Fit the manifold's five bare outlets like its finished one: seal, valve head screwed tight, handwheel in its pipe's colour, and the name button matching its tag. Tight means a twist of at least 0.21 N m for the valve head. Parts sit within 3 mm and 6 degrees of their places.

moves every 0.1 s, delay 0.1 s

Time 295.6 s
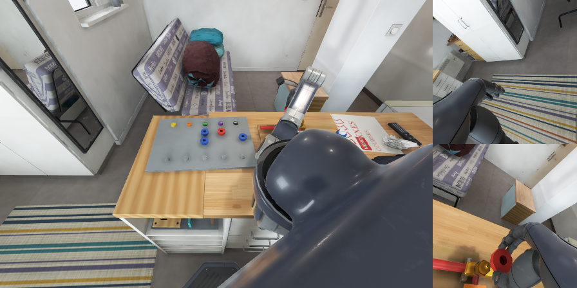C548 R590621418500600500532500595033t515522624i524569625m506570625r490543556l478542551e547603335 L373621242500600500570500429096t515512623i521394624m504394625r487393622l472396602e414605157 E455548

R499505498
R499512498
R499515498
R499515498
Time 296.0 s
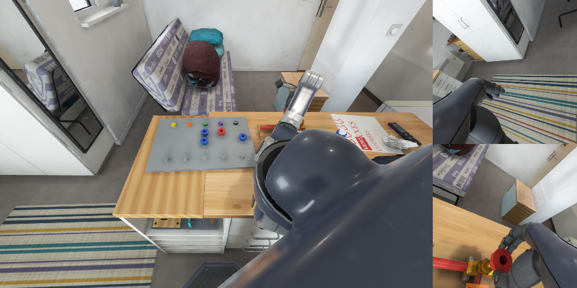C548 R590625418500600500532500595033t515522624i524570625m506570625r490543556l478542551e546606333 L373621242500600500570500429096t515512623i521394624m504394625r487393622l472396602e414605157 E455548

R499512498
R500509499
R500507499
R501506498
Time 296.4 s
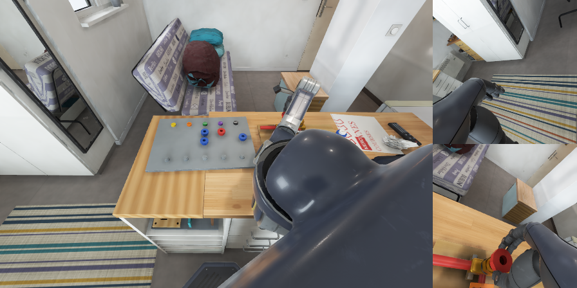C548 R589630417500600500532500595033t515522624i524570625m506570625r490543556l478542551e545607332 L373621242500600500570500429096t515512623i521394624m504394625r487393622l472396602e414605157 E455548

R500506499
R500505499
R500505498
R500503498
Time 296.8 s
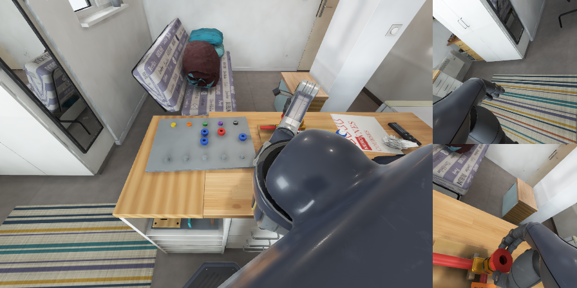C548 R589633417500600500532500595033t515522624i524570625m506570625r490543556l478542551e545608331 L373621242500600500570500429096t515512623i521394624m504394625r487393622l472396602e414605157 E455548

hold
R499500499
hold
hold
R500499498t501512498i499493499m500494499
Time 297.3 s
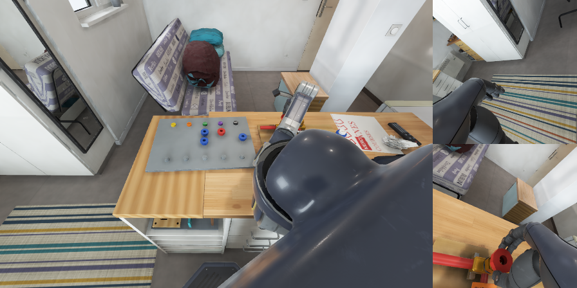C548 R589633418500600500532500595033t515522624i524570625m506570625r490543556l478542551e545608331 L373621242500600500570500429096t515512623i521394624m504394625r487393622l472396602e414605158 E455548

Rt500504500i500498500m500498500
R500498499t500499500i500501500m500501500
R499497499t500498500i500502500m500502500
R499492498t500497500i500503500m500503500
R498484498t500496500i500504500m500504500
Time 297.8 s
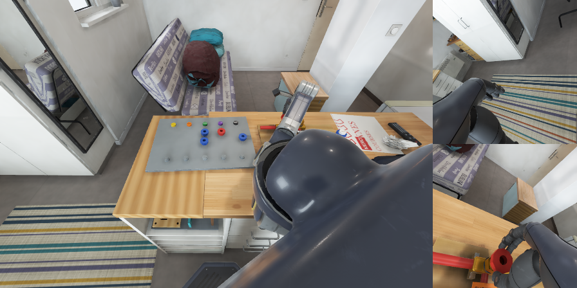C548 R589632417499600500532500595038t515519624i524572626m506573625r490543556l478542551e545608331 L373621242500600500570500429096t515512623i521394624m504394625r487393622l472396602e414605157 E455548

R492476498500498499500t500496500i500505500m500505500r500498504l500498504
R482473498500496499500r500499504l500499503
R467478497500491500500r500498507l501498506
R454487496500487501500t501498500i500503500m500502500l501500503
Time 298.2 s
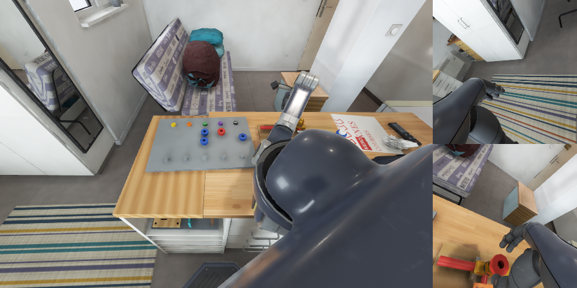C548 R581622417500600500525500597047t514516624i524577626m506578625r490541560l478540554e542607333 L373621242500600500570500429096t515512623i521394624m504394625r487393622l472396602e414605157 E455548

R448497495500485500500m500502500r500500504l500500503
R447504495500484500500r500500502l500500502
R448508496500484501500t500499500r500500502
R449509496500485501500
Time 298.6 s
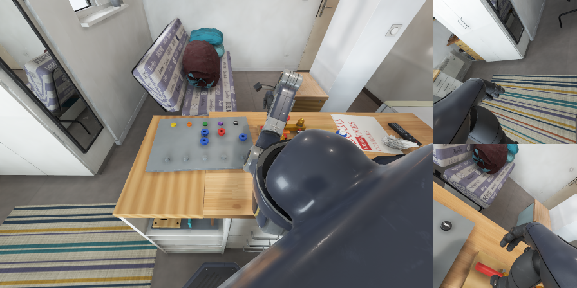C548 R557623416500600500501500600050t515514624i524579626m506580625r490540564l478540558e535612329 L373621242500600500570500429096t515512623i521394624m504394625r487393622l472396602e414605157 E455548

R449509495500485500500r500500502l501500501
R449509495499484500500
R449508496499484501500
R449508496500485501500l500499501
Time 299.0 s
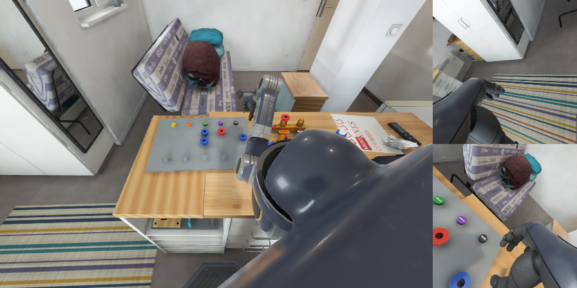C548 R534627414500600500477500597051t515514624i524579626m506580625r490540566l479540559e529616326 L373621242500600500570500429096t515512623i521394624m504394625r487393622l472396602e414605157 E455548

R449509496500485500500
R449509496500484500500
R449509496500484501500
R449509495500485501500
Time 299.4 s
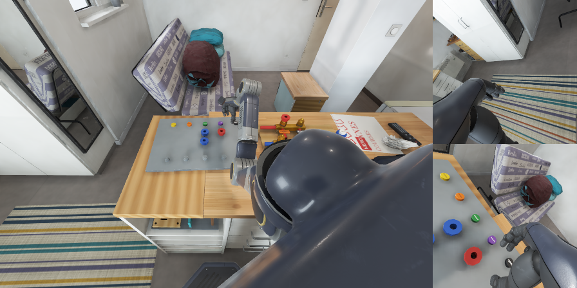C548 R511631413500600500454500589051t515514624i524580626m506580625r490540566l478539560e523617324 L373621242500600500570500429096t515512623i521394624m504394625r487393622l472396602e415605157 E455548

R451510495500485500500
R454510496501487500500
R461510497501491501500
R469510497500494501500
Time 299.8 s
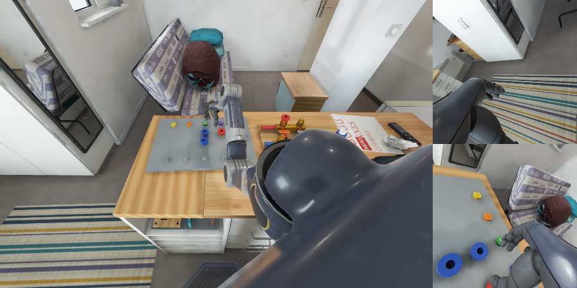C548 R491636411500600500438500579051t515514624i524580626m506580625r490540566l478539560e518617323 L373621242500600500570500429096t515512623i521394624m504394625r487393622l472396602e415605157 E455548

R479510498
R487509499
R494506499
hold
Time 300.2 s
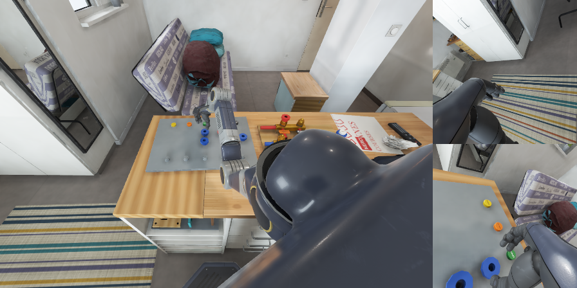C548 R484640411500600500436500577051t515514624i524580626m506580625r490540566l478539560e516617323 L373621242500600500570500429096t515512623i521394624m504394625r487393622l472396602e415605157 E455548

hold
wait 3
R502499500
hold
hold
